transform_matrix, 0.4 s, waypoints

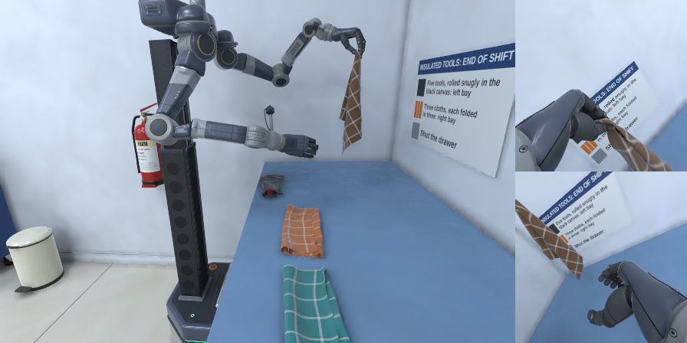R 436 -136 1061, 24 89 -38, 97 -26 0, 60, tips 15 10 124, 21 84 125, 4 84 125, -13 85 122, -27 87 110. L 667 65 1397, 47 -21 -86, -80 30 -52, 0, tips 14 -40 125, 22 -51 126, 4 -48 125, -13 -47 121, -28 -48 109. Base. Camera 389 -1168 1282, -12 95 -30, 99 11 -4
right matrix: 0.094 0.966 0.243 0.436 0.367 -0.260 0.893 -0.136 0.926 0.005 -0.378 1.061; gripper: 0.060; thumb: 0.015 0.010 0.124; index: 0.021 0.084 0.125; middle: 0.004 0.084 0.125; ring: -0.013 0.085 0.122; little: -0.027 0.087 0.110
left matrix: -0.365 -0.804 0.470 0.667 -0.930 0.298 -0.213 0.065 0.031 -0.515 -0.857 1.397; gripper: 0.000; thumb: 0.014 -0.040 0.125; index: 0.022 -0.051 0.126; middle: 0.004 -0.048 0.125; ring: -0.013 -0.047 0.121; little: -0.028 -0.048 0.109
base: 0.000 0.000 0.000

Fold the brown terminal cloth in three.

right matrix: 0.094 0.966 0.243 0.437 0.366 -0.260 0.893 -0.136 0.926 0.005 -0.378 1.061; gripper: 0.059; thumb: 0.015 0.009 0.124; index: 0.021 0.085 0.125
left matrix: -0.567 -0.751 0.338 0.644 -0.824 0.514 -0.240 0.067 0.007 -0.414 -0.910 1.379; thumb: 0.017 -0.060 0.117; index: 0.019 -0.038 0.120; middle: 0.005 -0.043 0.122
